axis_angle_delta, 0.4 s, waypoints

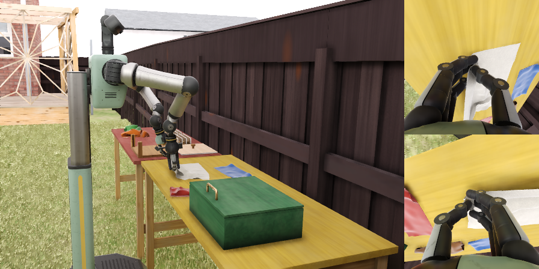R 388 -121 75, 11 0 -99, 17 98 2, 0, tips 0 -8 145, 23 -1 145, 0 10 149, -23 0 145. L 432 184 72, 34 -5 -94, 93 -16 34, 0, tips 0 8 146, 23 2 145, 0 -9 149, -23 3 145. Base. Camera -150 -2111 634, 33 93 -18, 94 -33 1

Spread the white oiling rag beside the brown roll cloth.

right position: -3.2 0.9 -2.7; rotation: 0.26 0.97 -0.01 2.1; gripper: 0.0; thumb: 0.0 0.8 -0.3; index: 0.0 0.0 0.0; middle: 0.0 -1.0 -0.4; ring: 0.0 0.1 0.0
left position: -3.2 0.9 -2.6; rotation: -0.65 -0.76 0.06 0.5; gripper: 0.0; thumb: 0.0 -0.9 -0.4; index: 0.0 0.0 0.0; middle: 0.0 1.1 -0.4; ring: 0.0 0.0 0.0
base: 0.0 0.0 0.0
